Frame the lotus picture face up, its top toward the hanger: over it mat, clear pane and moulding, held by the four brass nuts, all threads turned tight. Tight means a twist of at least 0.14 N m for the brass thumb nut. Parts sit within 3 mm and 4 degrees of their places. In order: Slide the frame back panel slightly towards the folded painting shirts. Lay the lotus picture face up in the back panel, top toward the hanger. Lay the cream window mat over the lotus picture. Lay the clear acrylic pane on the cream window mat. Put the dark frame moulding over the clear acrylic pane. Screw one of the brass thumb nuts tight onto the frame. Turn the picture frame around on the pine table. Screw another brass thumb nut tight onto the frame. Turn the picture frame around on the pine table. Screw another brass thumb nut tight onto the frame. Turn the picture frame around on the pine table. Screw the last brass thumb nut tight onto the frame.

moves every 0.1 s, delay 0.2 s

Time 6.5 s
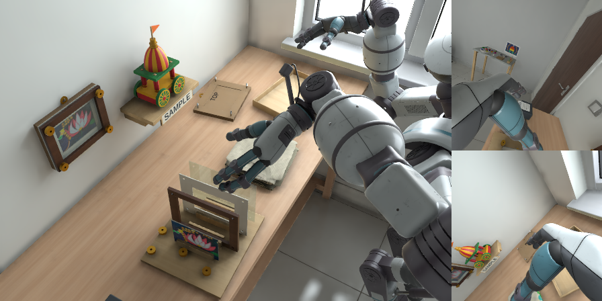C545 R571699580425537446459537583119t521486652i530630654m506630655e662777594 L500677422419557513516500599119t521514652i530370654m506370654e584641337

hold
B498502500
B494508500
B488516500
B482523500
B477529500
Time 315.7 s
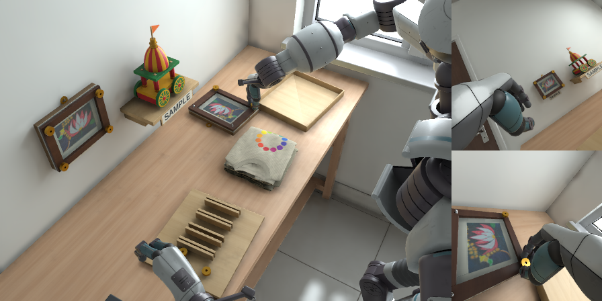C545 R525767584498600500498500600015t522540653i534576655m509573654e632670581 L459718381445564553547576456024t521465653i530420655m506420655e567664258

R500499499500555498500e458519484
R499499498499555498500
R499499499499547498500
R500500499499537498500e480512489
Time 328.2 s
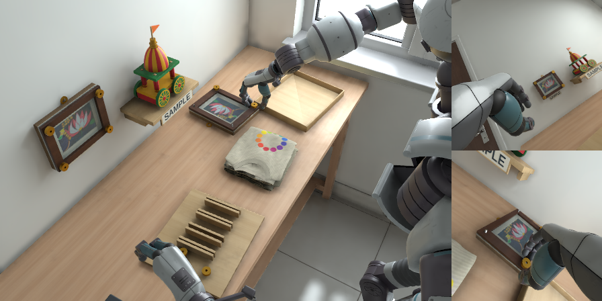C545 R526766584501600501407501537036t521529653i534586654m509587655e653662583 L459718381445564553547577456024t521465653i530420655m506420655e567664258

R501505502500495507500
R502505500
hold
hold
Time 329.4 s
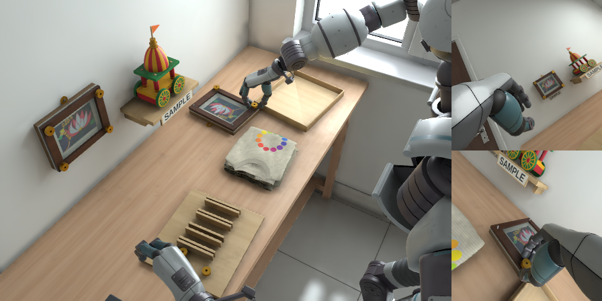C545 R526767584494600501402494519022t521536653i534579655m509578655e656661583 L459718381445564553547576456024t521465653i530420655m506420655e567663258

R500500500500515500500t502515495i498492497m500490496
R500500500500512500500t504527490i497487495m499485494
Rm499486494
Rt503520494i499491497m499489496
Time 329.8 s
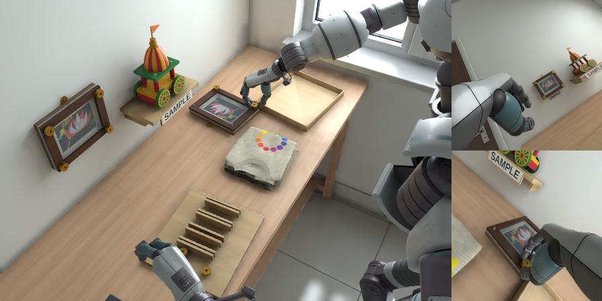C545 R526767584495600502405494531017t521539653i534575654m509577654e657664583 L459718381445564553547576456024t521465653i530420655m506420655e567663258

Rt503521493m499489495
R500499500500502500500t504526491i498489496m499487494
R500500500500512500500t504529489i497487495m499485493e497503500
R499500500500521500500
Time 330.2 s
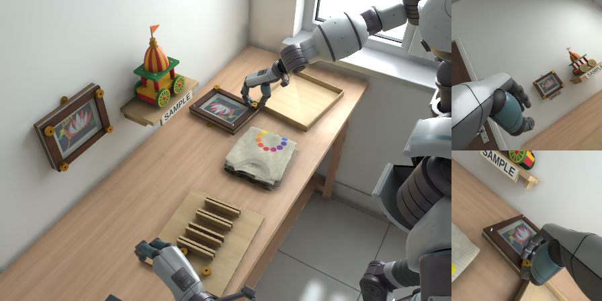C545 R526767584495600502407494535015t521540653i534574654m508576654e657665583 L459718381445564553547577456024t521465653i530420655m506420655e567663258

R499499499500518500500
R499499499500510500500
R500499500t504525491i498489496m500486494
R500499500501501500500t505526490
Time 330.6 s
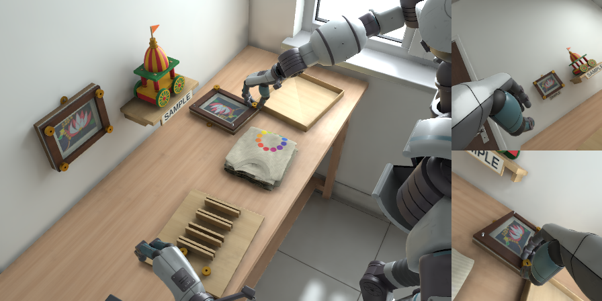C545 R526767584495600503417494555015t520540652i533574654m508576654e656667583 L459718381445564553547576456024t521465653i530420655m506420655e567664258

R501499500t505528490i498488496m500485493
hold
hold
hold
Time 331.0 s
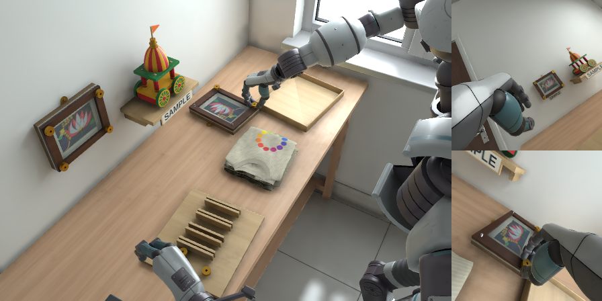C545 R526767584495600504418494557015t521540653i534574654m510576654e655667583 L459718381445564553547576456024t521465653i530420655m506420655e567664258

R500499500500512500500
R500499500500522500500
R499499499500519500500
R499499499500510500500e491501500
hold
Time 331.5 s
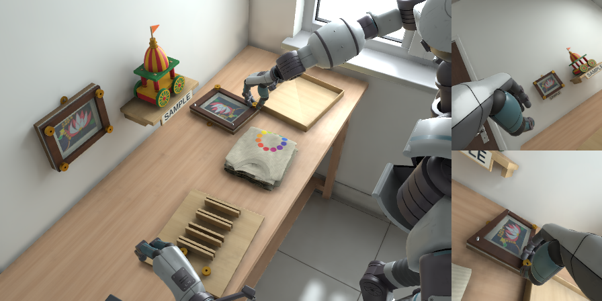C545 R526767584496600504427494568014t522540652i533573654m510577655e653669582 L459718381445564553547576456024t521465653i530420655m506420655e567664258

Rt504526490i498491497m498483493
R501500501500501500500
hold
hold
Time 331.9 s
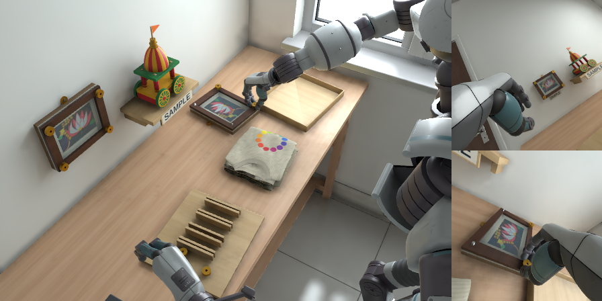C545 R526767584496600504433494574014t522540652i533572654m510577655e651670582 L459718381445564553547576456024t521465653i530420655m506420655e567664258

hold
hold
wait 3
R500500500500512500500t502525490m499483492
R500500500500522500500
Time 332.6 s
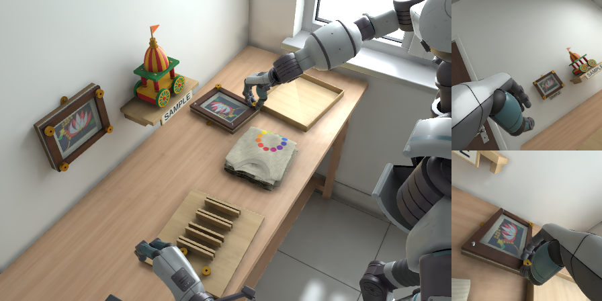C545 R526767584496600504434494575014t522541652i533573654m509577655e651670582 L459718381445564553547576456024t521465653i530420655m506420655e567664258

R499500499500519500500
R499500499501510499500
R500500500501504499500t503524492i499493497m499484493
Rt501518494i500496498m499487494
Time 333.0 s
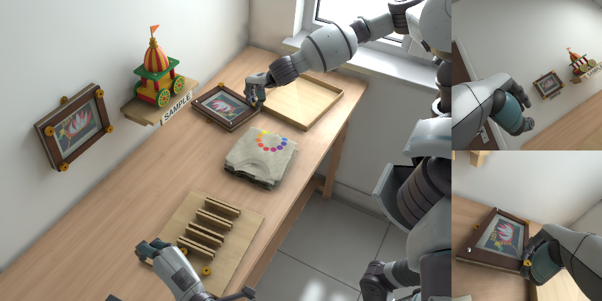C545 R526767584496600505451494587014t521541652i533572654m509577655e647672582 L459718381445564553547576456024t521465653i530420655m506420655e567664258

hold
Rt501519494i499494498m499486494
Rt501522493i498493498m499485493
Rt502525491i498491497m499483492
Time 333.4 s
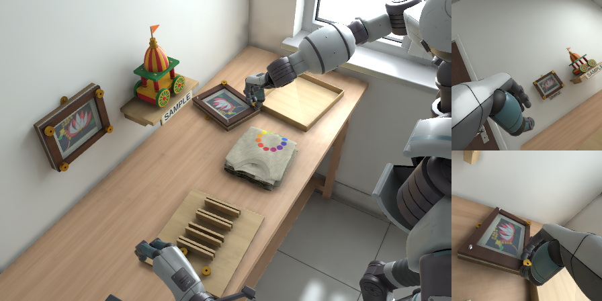C545 R526767584498600506454494588014t522541652i534573654m509577654e645673582 L459718381445564553547576456024t521465653i530420655m506420655e567664258

Rt501513496i499496498m500491496
R500499500t500500499i501500500m501500500
Rt500499500i500501500m500501500
Ri500501500
Rt500499500i500501500m499501500
Ri500501500
Rt500496500i500506500m500505500
Rt500491500i500510500m500509499
Rt500492501i500510501m500507500
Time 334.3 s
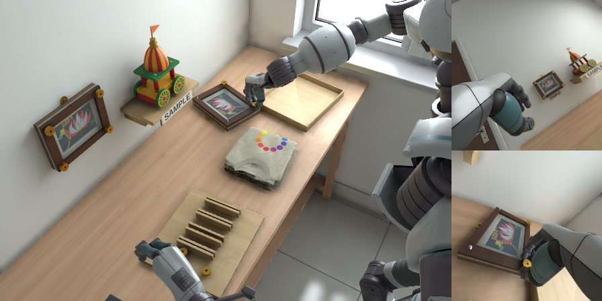C545 R526767584498600506454494589019t522538652i534575654m509579655e645673582 L459718381445564553547577456024t521465653i530420655m506420655e567664258

Ri500507501
hold
Rt500499500
Ri500501500
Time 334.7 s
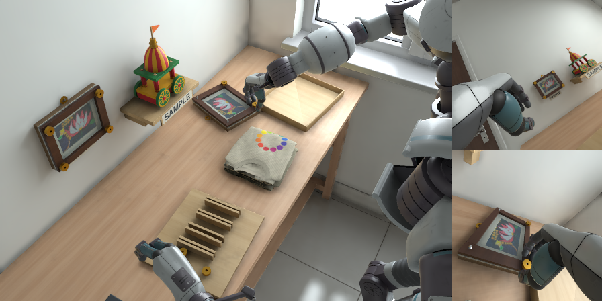C545 R526766584498600506454494589037t522529653i534586655m509587655e645673582 L459718381445564553547576456024t521465653i530420655m506420655e567664258

hold
hold
R500499500
hold
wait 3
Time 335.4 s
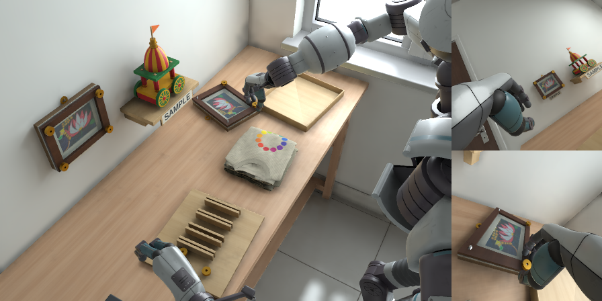C545 R526766584498600506454494589038t522529653i534587655m509587655e645673582 L459718381445564553547577456024t521465653i530420655m506420655e567664258

R501500501500496500500
R501500502500490500500e510493502
R501501502499474500500
R501501501499459500500e530484502
R503499501499456501500
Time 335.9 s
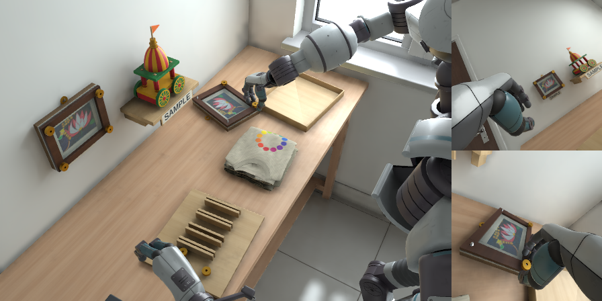C545 R526766584497600505444494583038t522529653i534587655m509587655e647672582 L459718381445564553547576456024t521465653i530420655m506420655e567664258

R502499501499463501500
R501500501499477501500
hold
hold
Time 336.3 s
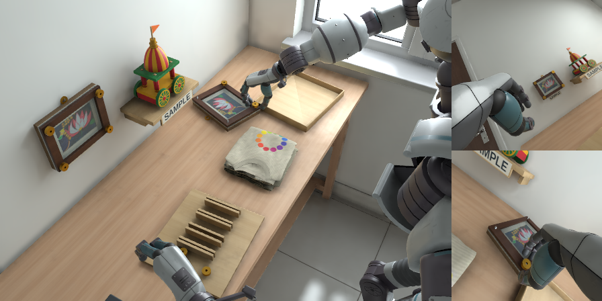C545 R527767585495600503409495540038t522529653i534587655m509587655e657666583 L459718381444564553547577456024t521465653i530420655m506420655e567664258

R500500500500499500500
hold
hold
R500500500500501500500t500501500i500499500m501498500
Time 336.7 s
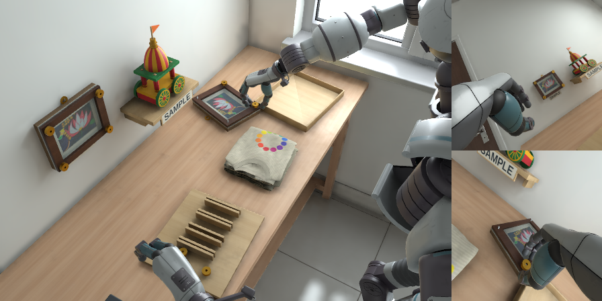C545 R526766585495600502407494536038t522529653i534587655m509587655e657665583 L459718381445564553547577456024t521465653i530420655m506420655e567664258

Rt500504500i500495500m501495500
R500500500500501500500t500508500i500492500m500492500
R501500501t500510500i500489500m500490500
R501500501500501500500t500511500i500494500m500494500
R500500500500502500500t500503500i500494500m500494500
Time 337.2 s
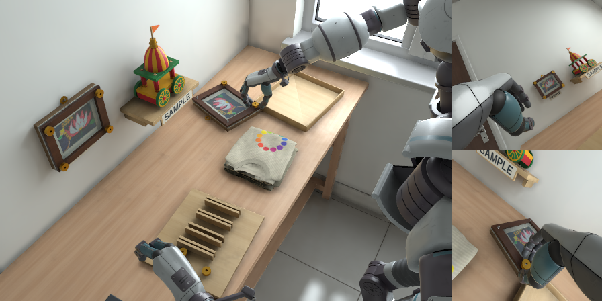C545 R526766585495600503407494537030t522532653i534583655m509583655e657665583 L459718381445564553547576456024t521465653i530420655m506420655e567664258

R500500500500503500500t500503499i499497499m500497499
R500500500500503500500t501514495i498492497m499491496
R500500500500502500500t503526490i498488495m499487493
R499500500t503529489i498487495m499486493
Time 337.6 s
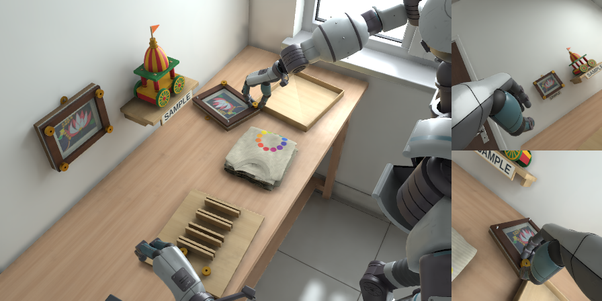C545 R527766585495600503408494540018t522538653i534576655m509577656e658665583 L459718381445564553547577456024t521465653i530420655m506420655e567664258

R498500500t503528489i498485495m499486493
R496499501m499486494
R492499502
R489499504e488498501
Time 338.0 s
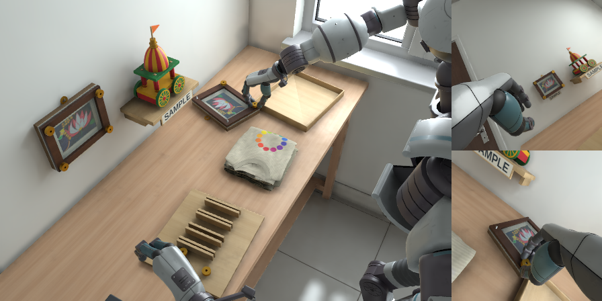C545 R526767585495600503409494541013t522541652i534574654m509575654e657666583 L459718381445564553547577456024t521465653i530420655m506420655e567664258

R487500504e487497501
R487499504
R489499504
R491500504t502526491m500488495
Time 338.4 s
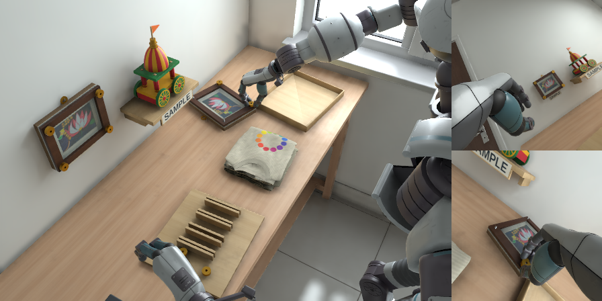C545 R522767586495600502409494541013t522541652i534574654m508574654e653665583 L459718381445564553547576456024t521465653i530420655m506420655e567664258

R493500503
R496500502
R498500500
R499500500t502524491i497487495m499489495
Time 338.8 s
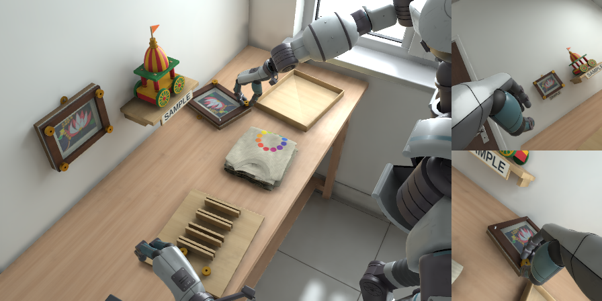C545 R518767588495600502409494541013t522541652i534574654m509574654e649666583 L459718381445564553547576456024t521465653i530420655m506420655e567664258

hold
Rt502523492i497488496m500490496
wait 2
R500500499500510500500
R500500499500518500500
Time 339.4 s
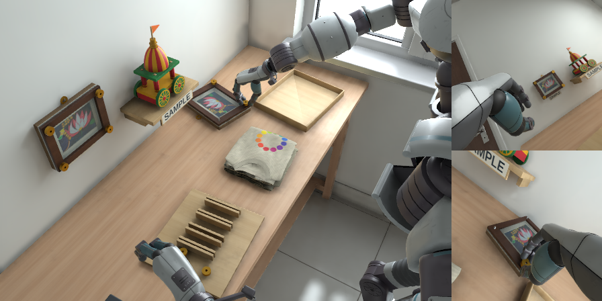C545 R518767588495600503409494541013t522541652i534574654m509574654e649666583 L459718381445564553547577456024t521465653i530420655m506420655e567664258

R499500500500514500500
hold
Rt506522492
Ri498489496
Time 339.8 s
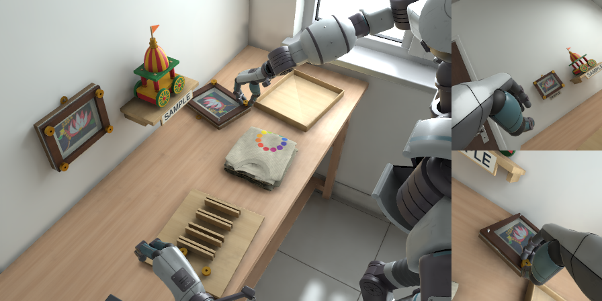C545 R517767588495600503418494556013t519541652i534573654m509575654e648668583 L459718381445564553547576456024t521465653i530420655m506420655e567664258

R500500500500502500500t506521493
R500500500500509500500
R500500499500515500500e492504499
R500500499500512500500
hold
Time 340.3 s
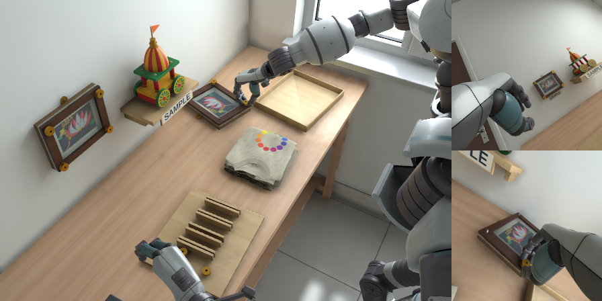C545 R517767588496600503422494563013t519541652i534573654m509575654e646670582 L459718381445564553547576456024t521465653i530420655m506420655e567664258

Rt507521493
hold
R500500500500502500500
R500500500500508500500
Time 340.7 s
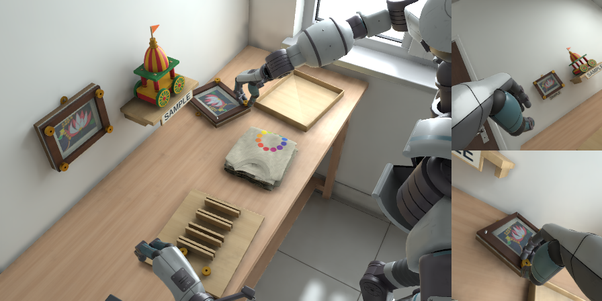C545 R518767588496600504427494568013t520540652i534573654m509575654e646670582 L459718381445564553547576456024t521465653i530420655m506420655e567663258

R500499500500514500500
R500499500500511500500t508522493
hold
hold
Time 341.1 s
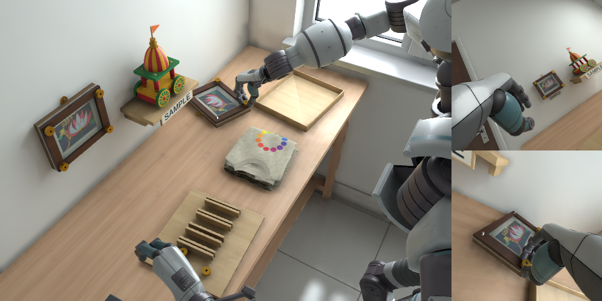C545 R518767588496600504435494575013t520540652i534573654m509575654e644671582 L459718381445564553547576456024t521465653i530420655m506420655e567663258

hold
R500500500500509500500
R499500500500515500500e486502499
R499500499501512500500
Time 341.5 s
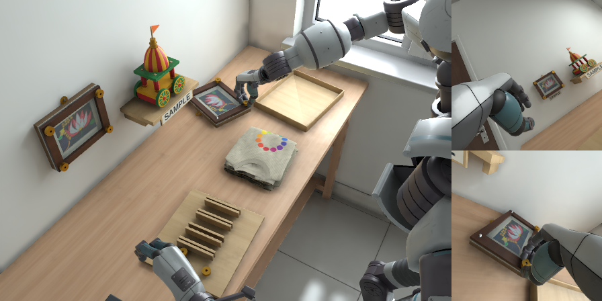C545 R518767588496600504438494578013t520540653i534573654m509575654e643671582 L459718381445564553547577456024t521465653i530420655m506420655e567663258

Rt509522492i497490496m499489495
hold
hold
R500500501500508500500t510524492i497489496m499488495
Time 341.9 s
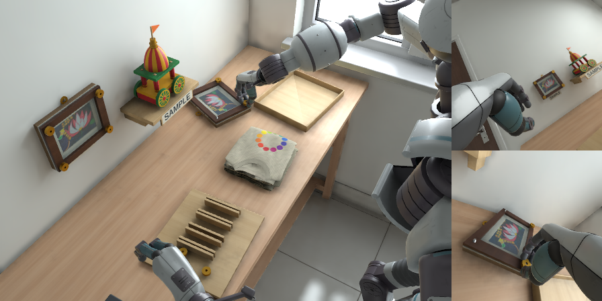C545 R518767588497600506449494586013t520540653i534573654m509575654e640672582 L459718381445564553547576456024t521465653i530420655m506420655e567664258

R499499500500515500500t510526491i497488496m499487494
R499499499500512500500
hold
hold
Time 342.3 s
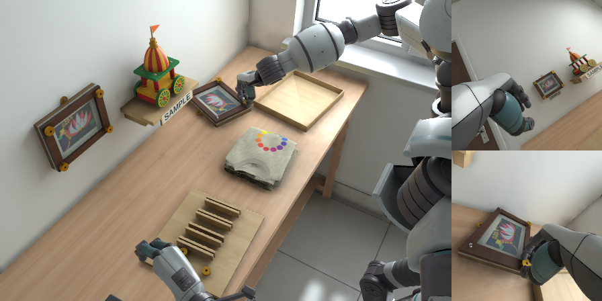C545 R517767588497600506460494591013t521540652i534573654m509575654e637673581 L459718381445564553547576456024t521465653i530420655m506420655e567664258

hold
Rt505513496i499494498m500493497
Rt499500500i500499500m500499500
Rt500499500i500501500m500501500
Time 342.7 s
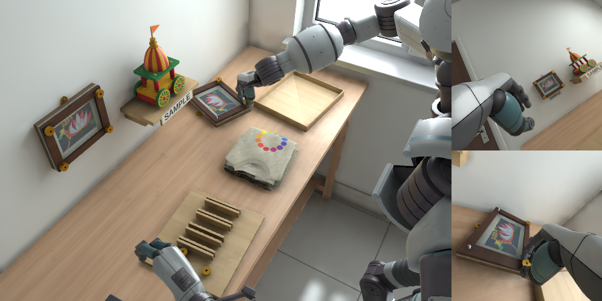C545 R518767588497600506461494592014t521540652i534573654m509575654e636674581 L459718381445564553547577456024t521465653i530420655m506420655e567664258

hold
R500500500t501500500i500501500m500501500
Rt501500500i500501500m500501500
Rt501496500i500506500m500505500
Rt502492500i500512500m500510499
Rt502489500i499514500m500510500
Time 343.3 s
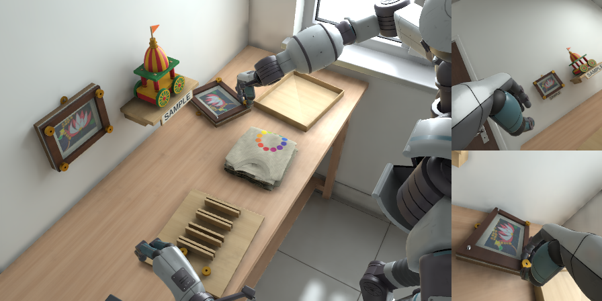C545 R517766588497600506462494592019t520537653i534575654m509577655e636674581 L459718381445564553547577456024t521465653i530420655m506420655e567664258

Rt501494500i500508500m500506500
Rt500498500i500502500
Rt500501500
hold
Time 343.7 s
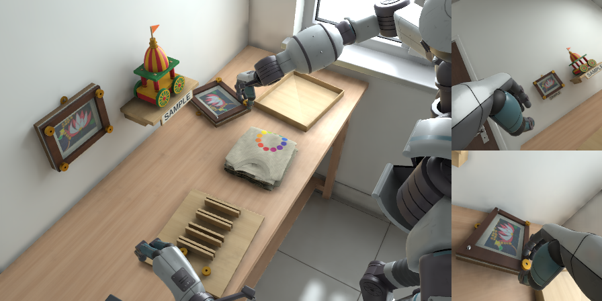C545 R517766588497600506462494592040t522527653i533588654m509587655e636674581 L459718381445564553547576456024t521465653i530420655m506420655e567664258

hold
hold
R500499500
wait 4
R500495501499498499500t500496500i500504500m500504500
R499490501498497499500t500493500i500508500m500508500
